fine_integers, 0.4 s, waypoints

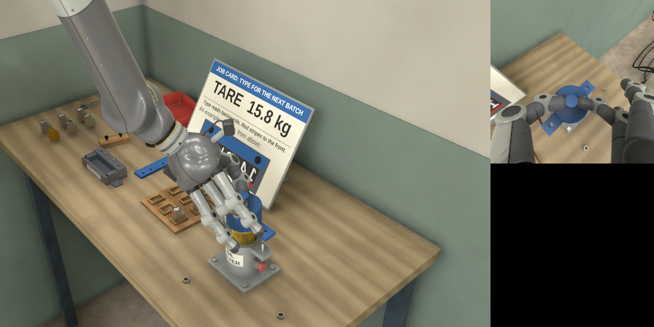R 552 -390 176, 51 -47 -72, -72 -70 -5, 15, tips 0 -22 157, 30 95 176, 0 16 160, -30 94 176. Base. Camera -11 -1001 818, 56 61 -56, 74 -68 0
55228,-39020,17603,24846,-10826,10232,1467,0,-2187,15687,3034,9496,17583,0,1610,16004,-3034,9440,17621,0,0,0

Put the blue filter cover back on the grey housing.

55141,-38959,17171,24766,-10817,9983,0,0,-903,15048,3034,9481,17595,0,-467,14812,-3034,9531,17606,5,0,-4
